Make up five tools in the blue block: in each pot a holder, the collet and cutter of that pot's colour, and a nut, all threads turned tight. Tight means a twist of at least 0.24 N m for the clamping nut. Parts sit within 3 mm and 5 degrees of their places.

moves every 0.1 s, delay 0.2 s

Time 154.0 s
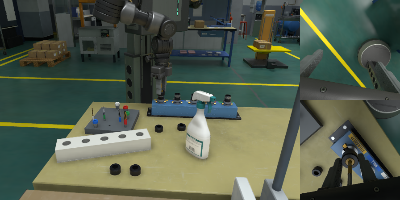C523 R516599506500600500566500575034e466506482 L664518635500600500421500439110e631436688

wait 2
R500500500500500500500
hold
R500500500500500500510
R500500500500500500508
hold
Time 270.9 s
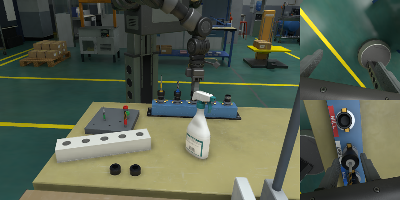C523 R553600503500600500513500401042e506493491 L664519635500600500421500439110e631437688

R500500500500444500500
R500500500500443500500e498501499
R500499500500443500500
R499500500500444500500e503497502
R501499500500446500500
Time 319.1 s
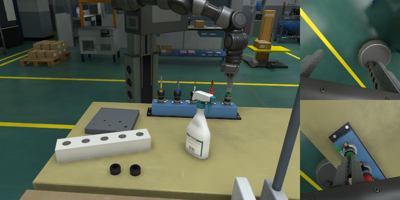C523 R591595500500600500455500411008e536500513 L664518635500600500421500439110e631436688

hold
R500494500
R499485500
R499472500
R499462500
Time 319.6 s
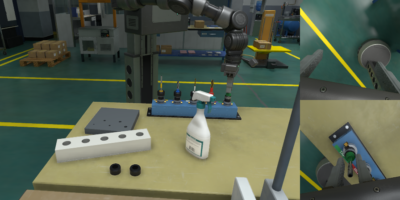C523 R591594500500600500455500411024e536499513 L664519635500600500421500439110e631436688

R493460497501501500500
R479464491501503501500
R464476485500505501524
R453490480500506500500
R448500478500507500500
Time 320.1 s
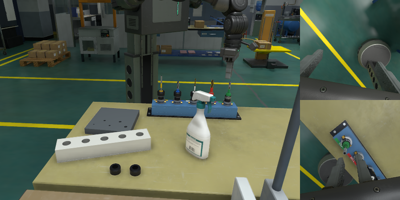C523 R584576497500600500452500412024e526485505 L664519635500600500421500439110e631436688

R446503477501508500500
R447504478501508500500
R447506478500508500500
R448507479500508501500
R448508478500508501500
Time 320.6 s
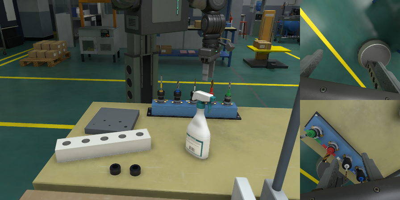C523 R558577486501600500441500419048e501484490 L664518635500600500421500439110e631436688

R447508478500508500500
R447508478500507500500
R448508478500507500500
R449508479500508500500
R448508478500508501500e455502497
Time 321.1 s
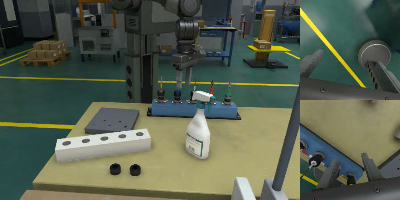C523 R534581476500600500432500427048e481486484 L664518635500600500421500439110e631436688

R448508478500508501500e457503499
R449508478500508500500e458504501
R448509479500508500500e458505503
R448508478500508500500
R447508478500508500500
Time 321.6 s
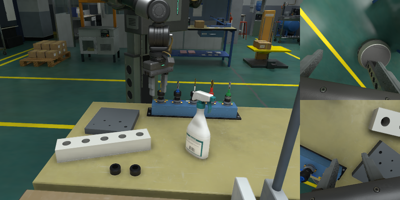C523 R506585464500600500421500438048e454488483 L664519635500600500421500439110e631436688

R447508478500508500500
R448508479500508500500
R450508479500508501500e468513508
R453507481500507501500e473510508
R458507483500507501500
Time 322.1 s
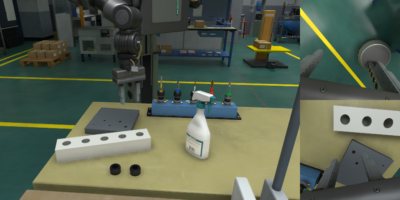C523 R479589453500600500413500450048e436493486 L664518635500600500421500439110e631436688

R467505486500508500500
R475503489499507500500
R484502493499505500500
R491501496
hold
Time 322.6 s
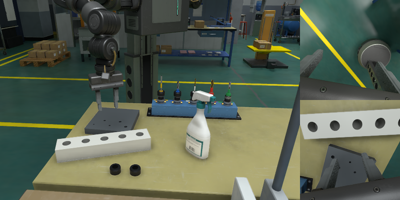C523 R463592446500600500408500461048e428496489 L664518635500600500421500439110e631436687

hold
hold
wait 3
R501500501
hold
hold
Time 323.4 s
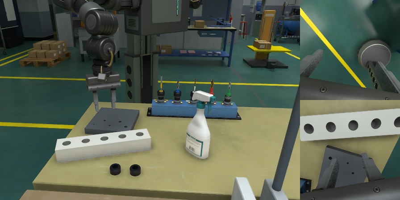C523 R463592446500600500408500461048e428496489 L664518635500600500421500439110e631436687

hold
B503500500
B514500500
B529500500
R502502497 B543500501
B553500501
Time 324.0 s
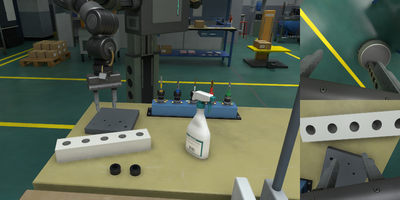C523 R465591443501600499408500461048e432496485 L666518632501600499421500439110e634436683

B559500501
B562500501
B558500501
B551500500
B541500500
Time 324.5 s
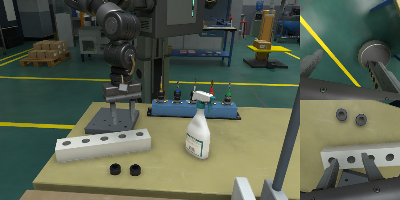C523 R485592418500600500408500461048e450496461 L686519607500600500421500438110e652436660

B527500500
hold
hold
hold
hold
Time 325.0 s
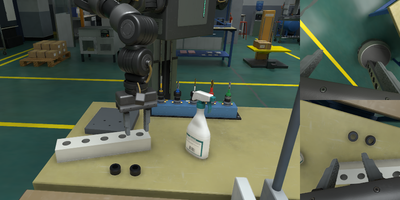C523 R493592409500600500408500461048e458496452 L693519597500600500421500438110e660436651

hold
hold
R500506497500489500500
R499512496500476500500e506509497
R499523492500463500500
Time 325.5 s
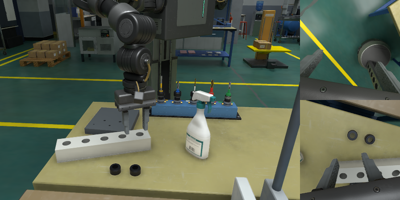C523 R493593408500600500410500457048e458496452 L693519598500600500421500438110e660437651

R500533487500455500500
R500538485500449500500e521522493
R500536486500447500500e520526494
R499530489500448500500e518523496
R500523493500451500500e516517497
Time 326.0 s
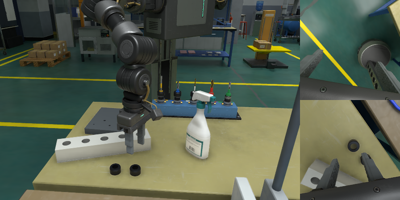C523 R492608403500600501466500406048e467506449 L693518598500600500421500438110e660436651

R499516496500462500500
R500509498499476500500
R500505499499488500500
hold
hold
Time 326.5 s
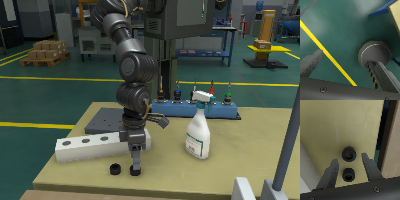C523 R492616401500600500522500403048e472511448 L693518598500600500421500438110e660436651

hold
R499503501
R498508502
R498515502
R500519501
R500517500
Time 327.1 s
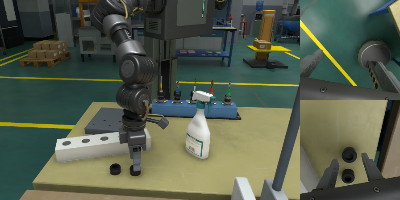C523 R492618401500600500523500403048e472513448 L693518598500600500421500438110e660436651

R500511500
R500505500
hold
hold
R500500500500500500476
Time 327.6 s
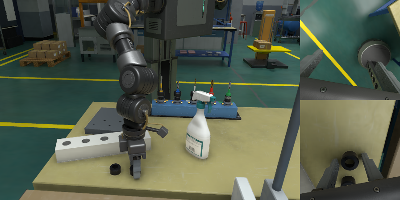C523 R492624401500600500523500403048e475516448 L693518598500600500421500438110e660436651

hold
hold
hold
hold
hold
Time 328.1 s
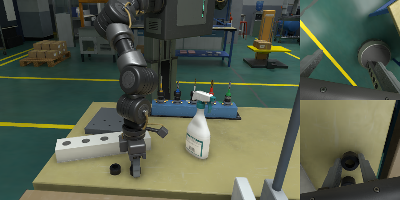C523 R492624401500600500523500403034e475516448 L693518598500600500421500438110e660436651

R500488500
R500475501
R504462503500496499500
R508455508501492499500
R515450514501487500500
R520449520500483501500
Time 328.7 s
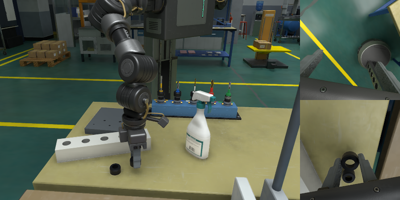C523 R493612402501600500528500404034e469507448 L693518598500600500421500438110e660436651

R523450523500481500500
R525450525501481500500
R526451526501481500500
R528452527501481500500
R528454527501481500500
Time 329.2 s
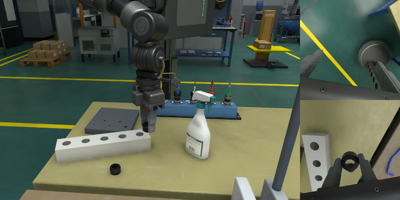C523 R505586414500600500556500417034e462492450 L693518598500600500421500438110e660436651

R529454527501481500500e506473502
R529454528500481500500e512468502
R530456530500481500500e515465503
R534468534501481500500e520471501
R538482538501481501500
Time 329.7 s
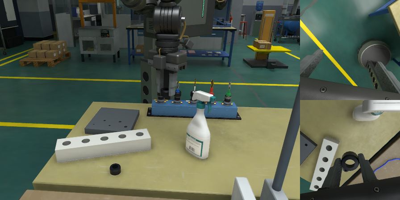C523 R519563427501600499580499440034e465478452 L693518598500600500421500438110e660436651

R543493541501481500500
R544498542501481500500
R544501543501481500500
R543503543500481500500
R543506543500481499500e547494498
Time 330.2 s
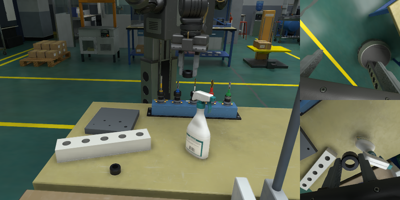C523 R539559448500600500595500469034e481471450 L693518598500600500421500438110e660436651

R543509543501481499500e550496500
R542511542501482500500
R542513542501482500500
R543513542500481500500
R543513542500481499500
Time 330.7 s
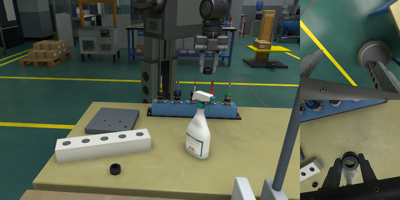C523 R560564469500600500600500501034e508470450 L693518598500600500421500438110e660436651

R542513541500481499500e557505516
R541513541500481499500
R539513539500481500500
R537513537501481500500
R531514530500481500500
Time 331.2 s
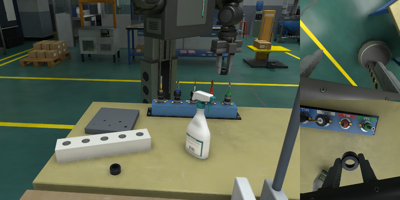C523 R581570489500600500594500534034e536474458 L693518598500600500421500438110e660436651

R522515522500482499500
R513514513500487499500
R505511506500492499500
R501506501500496500500
hold
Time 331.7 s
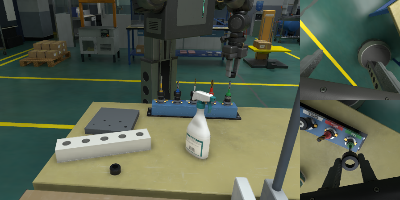C523 R592577500500600500582500557034e550479465 L693519598500600500421500438110e660436651

hold
hold
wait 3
R499500500
hold
hold
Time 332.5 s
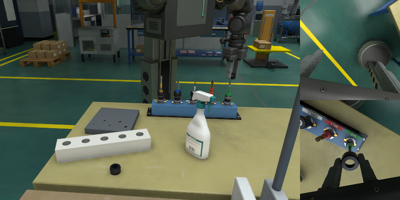C523 R591578500500600500581500558034e550479465 L693518598500600500421500438110e660437651

hold
R499502502
R499504503
R499505503
R499506501
R499514500
R500522500
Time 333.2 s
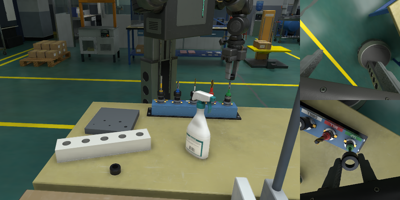C523 R591580501500600500581500558034e551481465 L693518598500600500421500438110e660437651

R500530500
R500533499
R499531500
R500524500500500499500
R500517501
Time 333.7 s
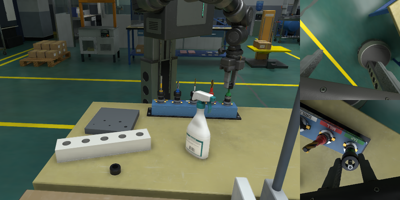C523 R591593500500600500581500558034e553492465 L693518598500600500421500438110e660437651

R500510500
R500505500
hold
hold
R499500501500523500500e499502499
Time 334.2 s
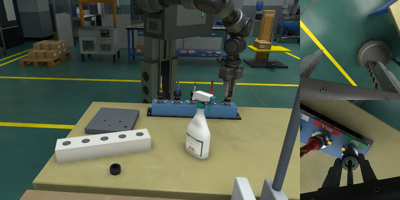C523 R591600500500600500581500558034e554497465 L693518598500600500421500438110e660436651

R499500501500545500500
R500500501500558500500
R500500501501559500500
R499500501501559500500
R499500501500559500500
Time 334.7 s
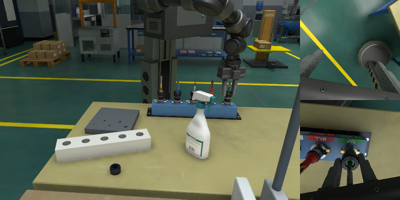C523 R591600500500600500599500513034e553499465 L693519598500600500421500438110e660436651

R499500501500559500500
R499500501500559500500
R499500501501558500500e497506498
R499500501501559500500e502496501
R499500501501560501500
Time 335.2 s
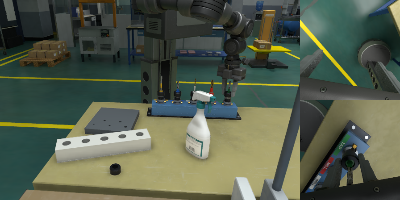C523 R591600500501600500556499417034e551506463 L693519598500600500421500438110e660437651

R499500501501559501500
R499500501501559500500e500500500
R499500501501559500500
R499500501501558500500e500501500
R499500501501558501500e500499500
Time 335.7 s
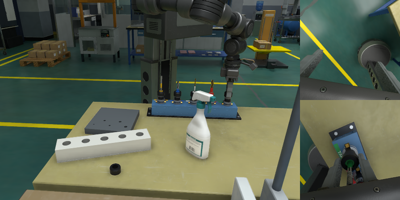C523 R591600500501600500458500409034e551505463 L693518598500600500421500438110e660436651

R499500501501558501500e500498500
R499500501501558500500
R499500501501558500500e499499499
R499500501501559500500
R499500501501559500500e500502500
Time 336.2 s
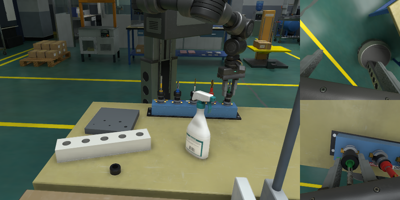C523 R591600500500600500401500488034e551505463 L693519598500600500421500438110e660436651

R500500501501559500500e500499500
R500500501501558500500e500497500
R499500501501558500500
R499500501501559500500e500502500
R500500501501559500500e502499501
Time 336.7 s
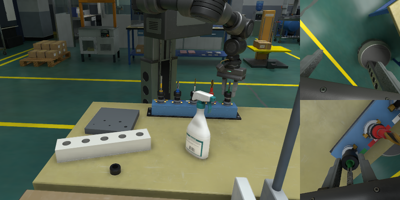C523 R591600500500600500437500578034e551505463 L693518598500600500421500438110e660436651

R500500501501559500500
R499500501501557500500
R499500501501545500500e498507499
R499500501501532500510
R499500501500517500508
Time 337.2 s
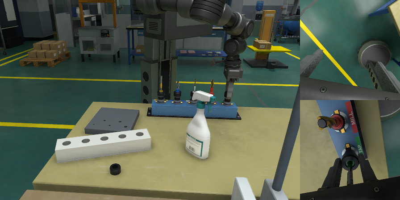C523 R591600500500600500532500595034e550507463 L693518598500600500421500438110e659437651

hold
R500500500
hold
hold
hold
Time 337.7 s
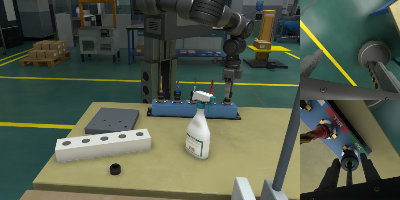C523 R591600501500600500551500586042e550508463 L693518598500600500421500438110e659437651

hold
R500500500500477500500
R500500500500454500500
R500499500500442500500
R500499500500442500500e503487502
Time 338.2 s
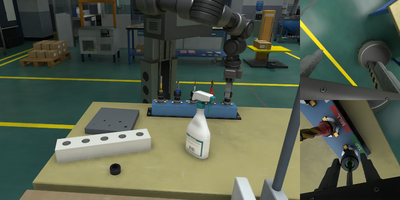C523 R591600501500600500523500597042e550507463 L693518598500600500421500438110e659437651

R500499499500441500500
R500499499500441500500
R500500500500441500500e505489501
R500500500500441500500
R500499500500442500500
